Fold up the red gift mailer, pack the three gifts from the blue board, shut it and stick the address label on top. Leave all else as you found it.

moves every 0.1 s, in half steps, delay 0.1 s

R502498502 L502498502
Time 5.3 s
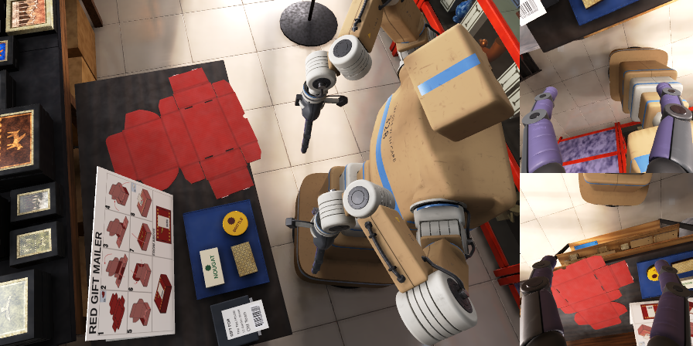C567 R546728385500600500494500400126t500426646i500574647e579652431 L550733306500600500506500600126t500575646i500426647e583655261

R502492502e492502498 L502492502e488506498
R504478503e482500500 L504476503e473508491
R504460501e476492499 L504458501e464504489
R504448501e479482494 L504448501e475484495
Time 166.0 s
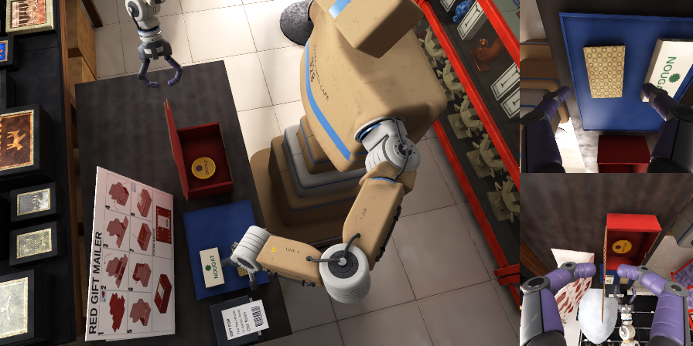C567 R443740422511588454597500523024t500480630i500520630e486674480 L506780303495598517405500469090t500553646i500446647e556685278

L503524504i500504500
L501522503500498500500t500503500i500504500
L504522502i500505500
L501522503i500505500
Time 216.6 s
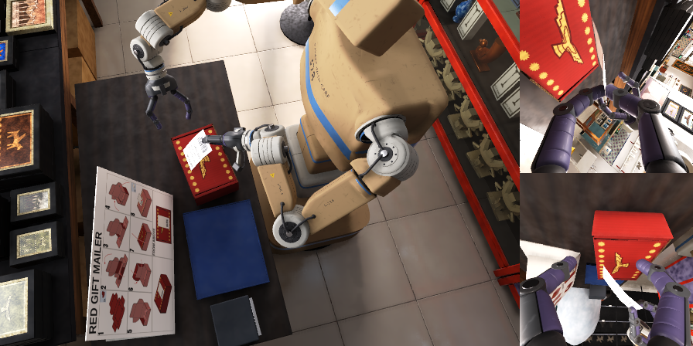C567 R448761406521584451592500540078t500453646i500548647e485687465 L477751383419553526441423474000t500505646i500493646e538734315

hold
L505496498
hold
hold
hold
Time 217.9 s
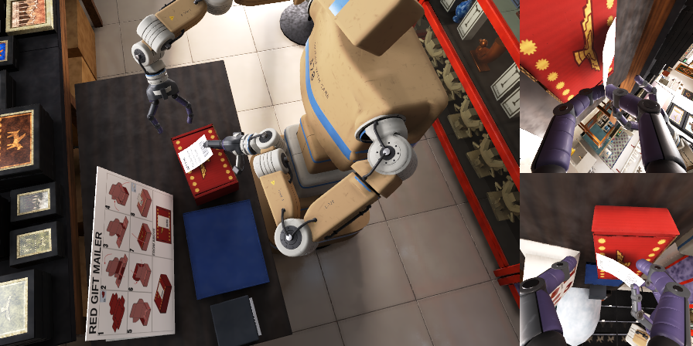C567 R450762401522584451592500540078t500453646i500548647e486688463 L477763386421556526438427472000t500505646i500493646e539729306

R530520432 L518532508508500486500
R530520441 L512528507506500485500e517528511
R528520449 L509524505506502485500e514524512
R526522457
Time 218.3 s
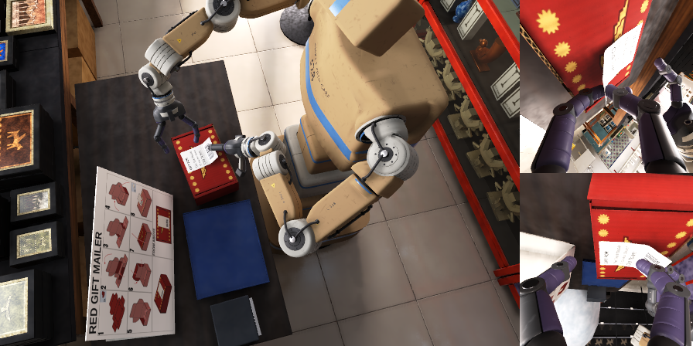C567 R456767387522585452591500541078t500453646i500548647e489692451 L480770387428563529431435469000t500505646i500493646e542734308

R520526468 L504502502502500496500
R512526482
R507526495
R506522501
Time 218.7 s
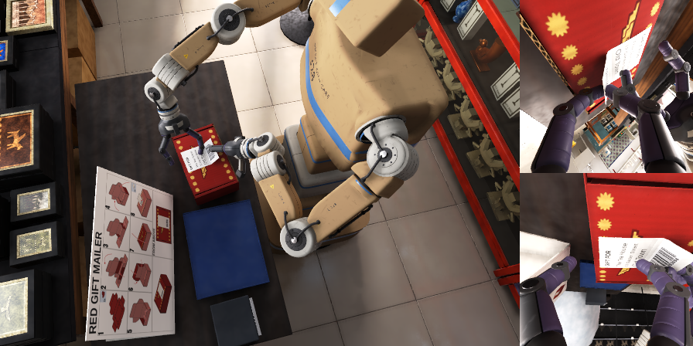C567 R458773380522585452591500541078t500453646i500548647e493697444 L480772387430564530429437468000t500505646i500493646e543736309

R505518503
hold
Ri500499501
hold
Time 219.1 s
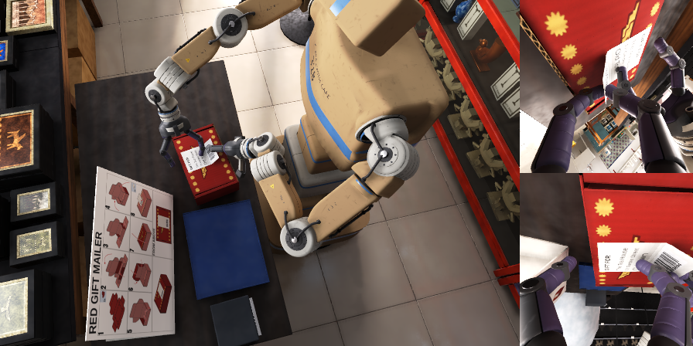C567 R459775380523585452591499541078t500453646i500547645e494699443 L480772387430564530429437468000t500505646i500493646e543736309

hold
Ri500500502 L502494501t500492496i500512494
L502492501t500498499i500503499
L502490501t500502500i500499500
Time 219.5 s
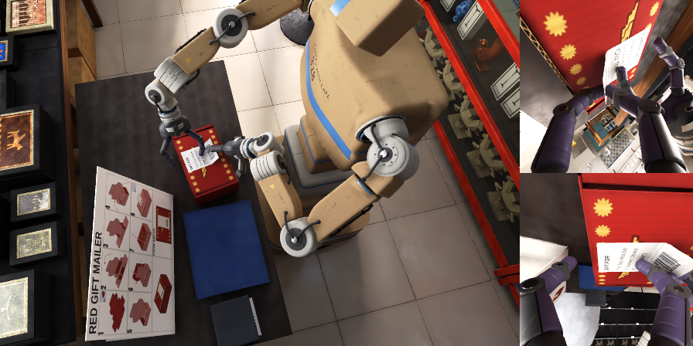C567 R459775380523585452591498541077t500452646i500546646e494699443 L480772387430564530429437468000t500505646i500493646e543736309

Ri500501502 L504490502t500504500i500496500
L504490502t500508500i500494500
Ri500501502 L503488504t500515500i500486499
L504488505i500486498
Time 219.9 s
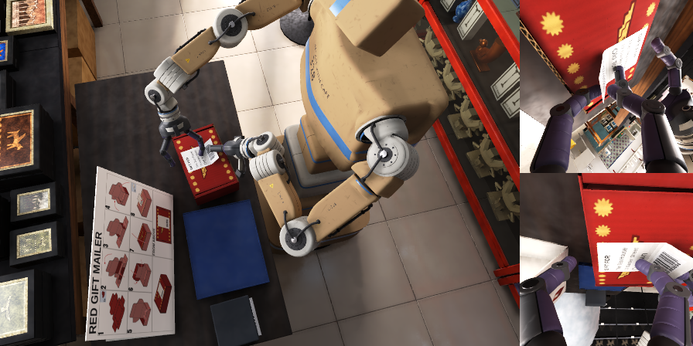C567 R459775380523585452591498541077t500452646i500546646e494699443 L480771387430565530429437468008t500511646i500487648e543735309

Ri500501502 L506488506t500508500i500487497
L507492504i500492498
Ri500496501 L509492505
Ri500492501 L509494505
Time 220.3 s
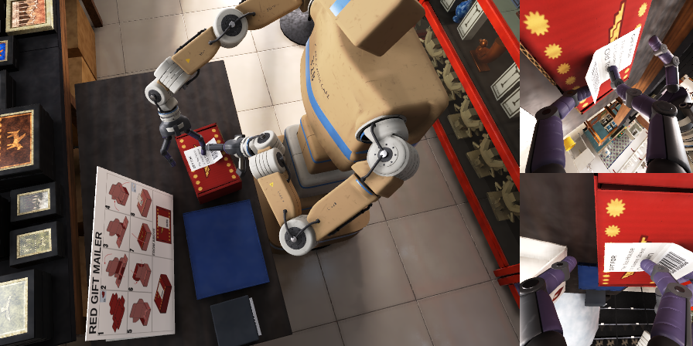C567 R459775381524585452591498541085t500452646i500554647e494699443 L480769387429564530429437468032t500521646i500473646e542736310

Ri500491501 L510492508i500500499
Ri500489501 L511492508i500501500
Ri500488501 L513492509i500502500
Ri500485501 Li500503500
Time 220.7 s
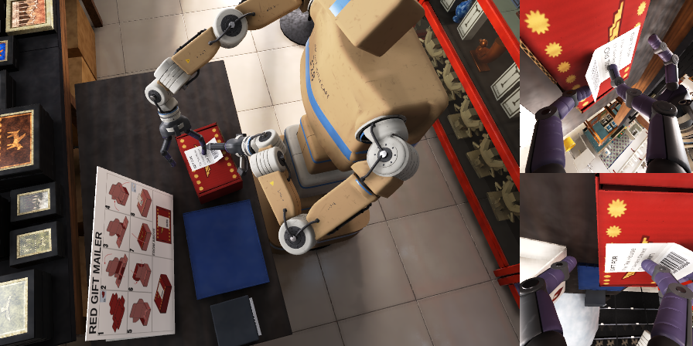C567 R459775381524585452591497541086t500452646i500555646e494699443 L481769387429564529429437468032t500521646i500473646e542736311

Ri500484501 Li500503499
Ri500483501 Li500504500
Ri500482501
Ri500482501
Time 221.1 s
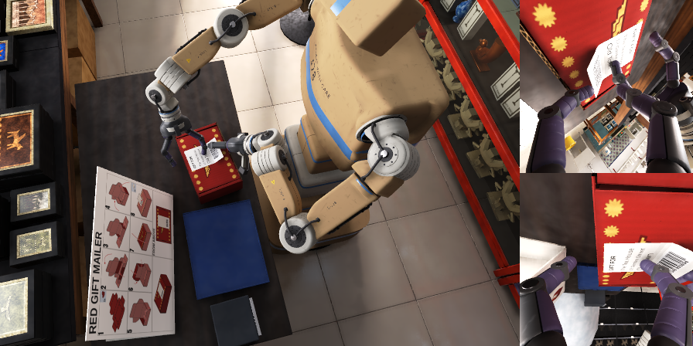C567 R460775381524585452591498541084t500452646i500553646e494700443 L482768388429564530429437468028t500521646i500477646e542736311

Ri500481501 Li500502500
Ri500480501 L500500500i500501500
Ri500479500 L498500499
Ri500478500
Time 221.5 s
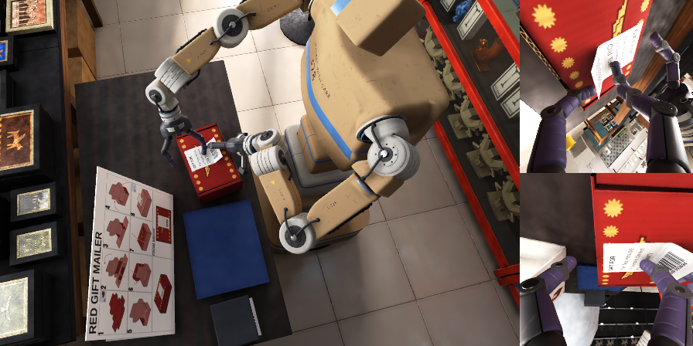C567 R460775381524585452591497541083t500452646i500552646e494700443 L482769388430564530429437468026t500521646i500479646e542736311

Ri500477500
Ri500477500
Ri500476500
Ri500476500 L505498503
Ri500476500 L513496505499500502500
Ri500476499 L518494508498500504500
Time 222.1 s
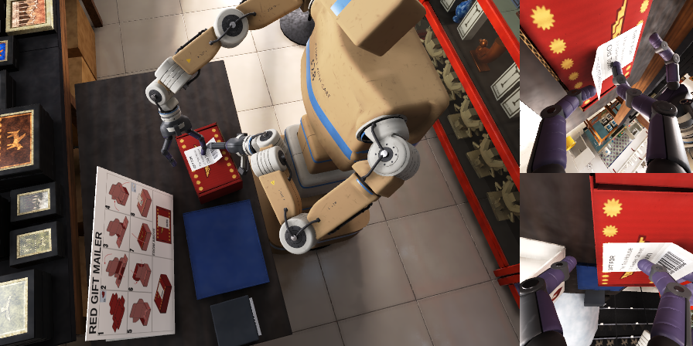C567 R460775381524585452591497541080t500452646i500549646e494700443 L482769388430564530429437468026t500521646i500479646e542736311

L518492508498500504500
Ri500477499 L516494509498500504500
L518494510
L514494508499500502500
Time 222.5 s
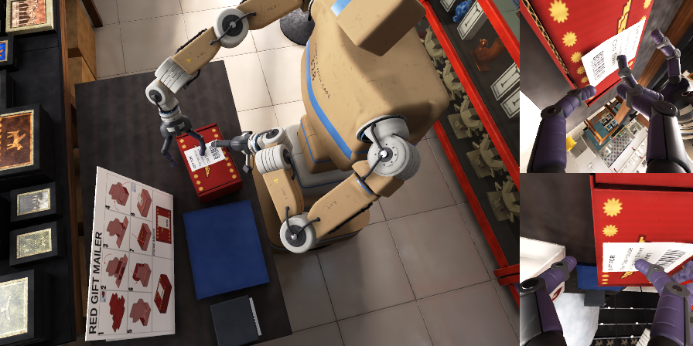C567 R460775381524585452591497541077t500452646i500546646e494700443 L486768389428563529430435469026t500521646i500479646e543737312

hold
Ri500481500
hold
hold
R496504500499502506500i500482500 L511494492502504505500
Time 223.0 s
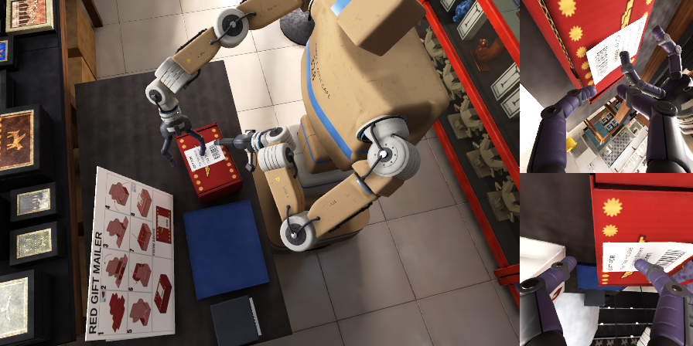C567 R460775381524585452591497541076t500452646i500545646e494700443 L487767390428563529431435469026t500521646i500479646e543739313

R496498500 L520490484502506508500
R498492499i500485500 L526488478501508510500e491426429
R502486501i500491500 L528486479503508511500e492428441
R505480503i500498500e495490509 L526486473504506509500e506456455
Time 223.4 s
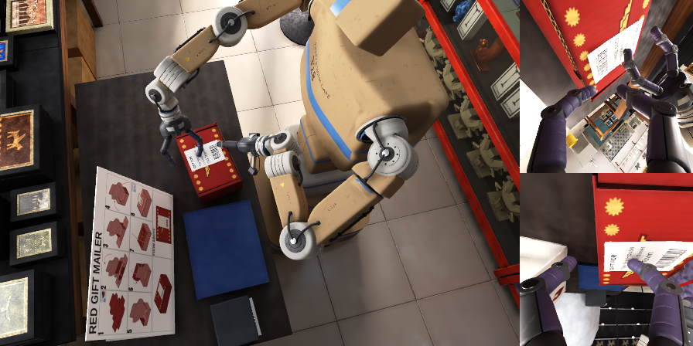C567 R459774381523585452591498540064t500452646i500533647e493698444 L490766388426559532433432471026t500521646i500479646e542730303

R518484510498502504500i500512500e481490535 L530486462505508512500e548508458
R535486515497502505500i500516500 L538482443506510519500e590532444
R546484521496502507500i500514500 L539482425505512523500e608512427
R550484525497500505500i500509499 L537482408504512525500e616466409
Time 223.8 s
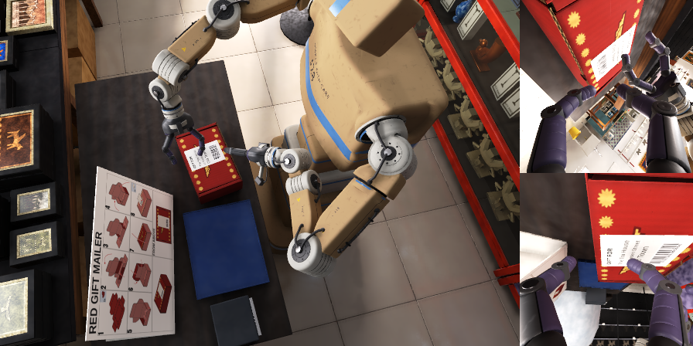C567 R462772381520585451592501539070t500452646i500538647e489696452 L496764380424552539436428473026t500521646i500479646e550727293

R547494522498500504500 L534484400504514525500e618430410
R539508517 L535484394504516525500
R526520512 L531486410504514523500
R514526508 L521490445
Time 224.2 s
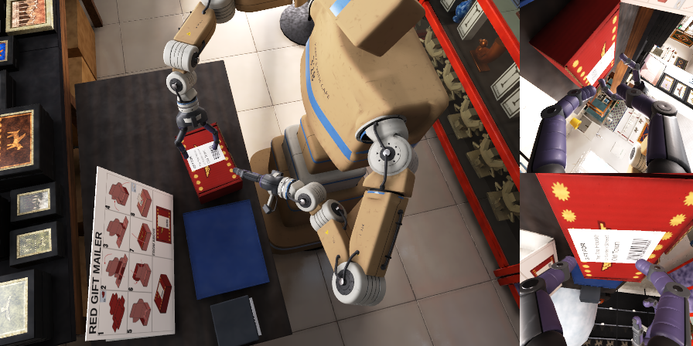C567 R470771385516585450592505539078t500452646i500547646e485699468 L503760360420538547448418477026t500521646i500479646e575716276

R507524504
R501514503 L499498502
Ri500499501
hold
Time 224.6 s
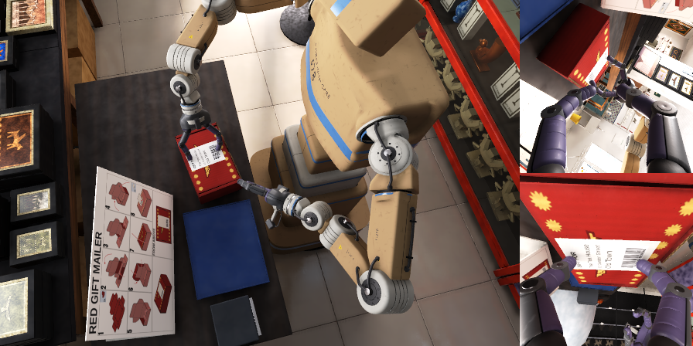C567 R472775386518584449592504539079t500452646i500548646e485701468 L506759353420533550451415478026t500521646i500479646e583711273

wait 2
Ri500499502
hold
Ri500498502
L503496504
hold
L503498504
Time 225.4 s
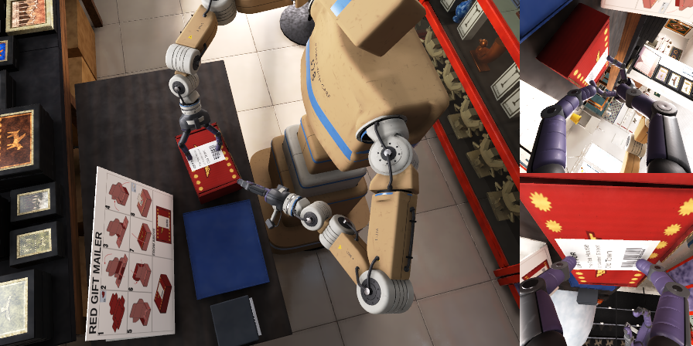C567 R472775386518584450592503539078t500452646i500547647e485701468 L506759353420533550451415478026t500521646i500479646e583711273

R503508504500500504500
hold
hold
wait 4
R499510502506496494500i500499500
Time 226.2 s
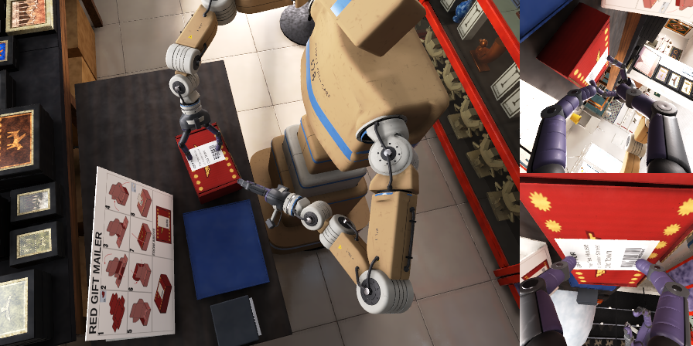C567 R472775386518584450592503539078t500452646i500547647e485701468 L506759353420533550451415478026t500521646i500479646e583711273

R500508500508494486500
R500508500507496488500
Ri500501500
Rt500498501
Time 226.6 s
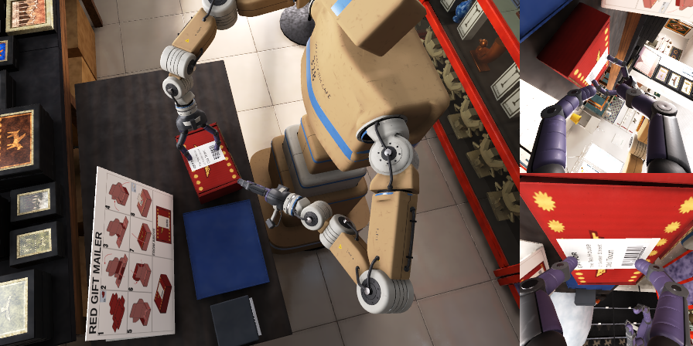C567 R471774386524584452591497541075t500455645i500546647e486699462 L506759353420533550451415478026t500521646i500479646e583711273

Rt500497501
Rt500496501
hold
R509506505t500490501i500504499 L502496501t500507500i500494500
R508484507t500489501 L504490497t500515500i500485500
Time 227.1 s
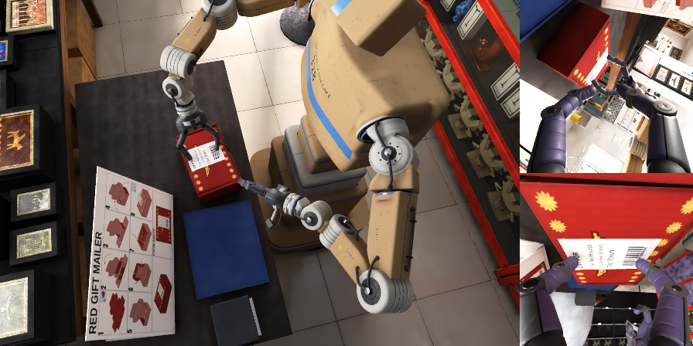C567 R471774386524585452591498541075t500455645i500547647e486699462 L506759353420533550451415478026t500521646i500479646e583711273

R502460513t500489501i500504500 L505484496
R491444536t500496500i500502500 L506480494
R479444568500500500500t500502500 L508478493
R472450585499500502500t500504500 L507480495
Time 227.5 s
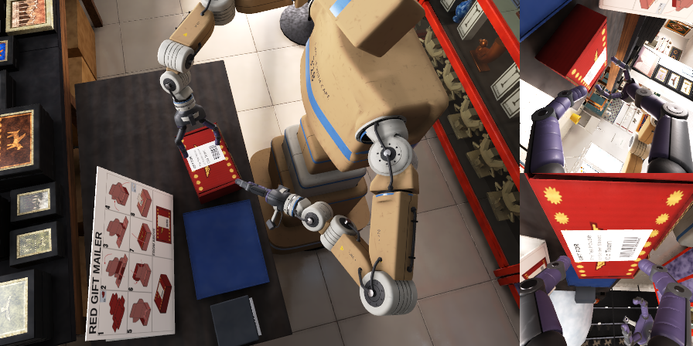C567 R470768389525585453591496541090t500444647i500551647e485696465 L506757352420533550451415478054t500536646i500465647e585709272

R470452588499500502500 L506480494
R469454586499500502500 L505482491
R469454586498500504500 L505484491
R468454587 L505488496
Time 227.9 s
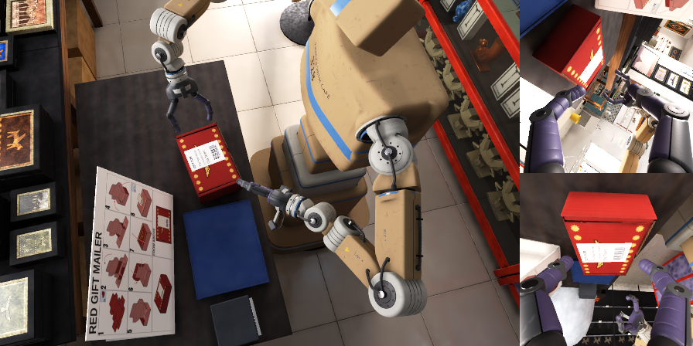C567 R464758406523585453591498541086t500448647i500551647e484690480 L507753350420533550451415478056t500536646i500464646e589706271

R472458580499500502500
R482472554
hold
hold
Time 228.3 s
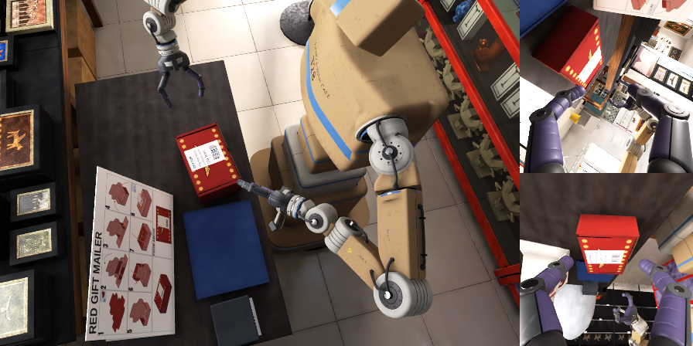C567 R457751421521585451592500540086t500448647i500551647e485684490 L508752349420533550451415478056t500536646i500464646e590704271

hold
hold
hold
R502498501
hold
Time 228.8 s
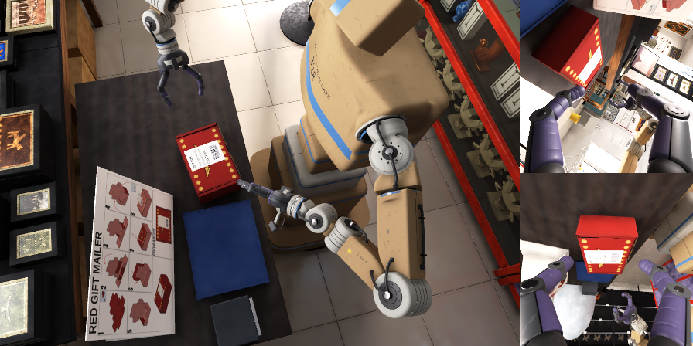C567 R457750421522585452591500540086t500448647i500551647e485684489 L508752349420533550451415478056t500536646i500464646e590704271

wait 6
R502498501
hold
hold
hold
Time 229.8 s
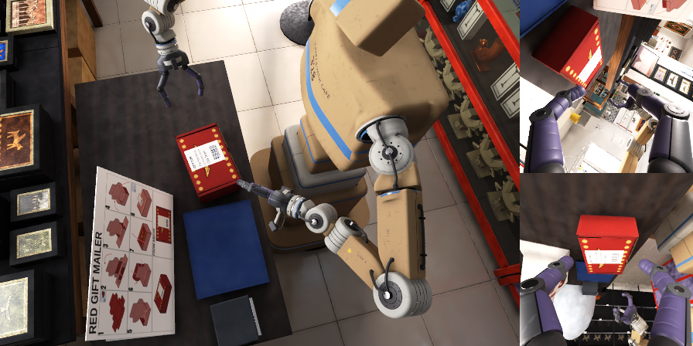C567 R457751421522585452591500540086t500448647i500551647e485684489 L508752349420533550451415478056t500536646i500464646e590704271

hold
hold
hold
hold
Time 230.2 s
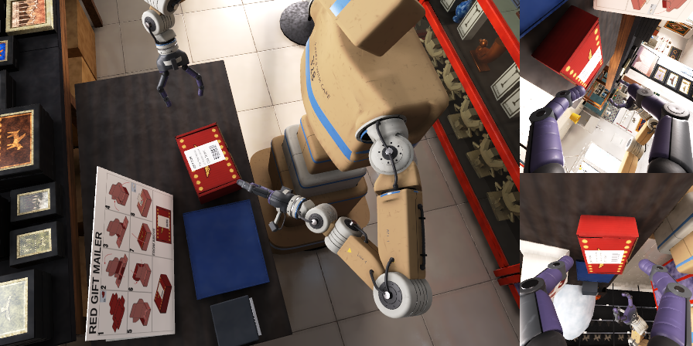C567 R457750421522585452591500541086t500448647i500551647e485684489 L508752349420533550451415478056t500536646i500464646e590704271

done
